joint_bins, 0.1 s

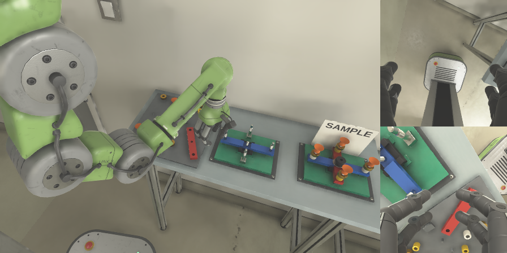R joints 37 -17 51 78 122 144 -48, 376 -426 96, 0 -1 -100, -69 72 -1, 35, tips 18 -25 147, 18 25 146, -18 25 146, -18 -26 146. L joints -17 -35 85 64 118 150 -125, 415 94 168, 0 0 -100, 17 -98 0, 126, tips 18 74 147, 18 -74 147, -18 -74 147, -18 74 147. Torso joints 814. Base. Camera -157 -431 721, 67 10 -74, 15 -99 0

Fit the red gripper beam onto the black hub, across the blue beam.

124 122 119 143 130 125 158 71 128 128 128 128 128 128 128 128 128 128 128 128 128 128 128 128 128 128 128 255 128 128 128 128 128 128 128 128 128 128 128 128 128 128 128 128
